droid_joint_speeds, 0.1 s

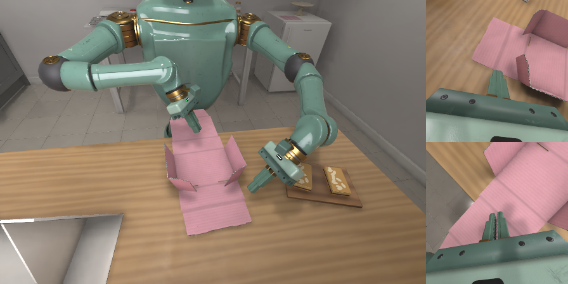R joints 93 34 -89 128 -140 80 17, 437 -16 44, 27 42 -87, 84 -54 0, 5. L joints 95 22 -89 46 -74 71 -85, 701 99 39, 15 -67 -73, -98 -22 0, 0. Torso joints 231. Base. Camera 996 -90 491, -72 17 -67, 19 98 5

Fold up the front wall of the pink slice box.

[-0.13, 0.17, -0.06, 0.46, 0.00, -0.26, -0.31, 0.96, -0.16, 0.06, 0.24, -0.17, 0.24, 0.10, -0.44, 1.00, 0.000, 0.000, 0.000, 0.00]
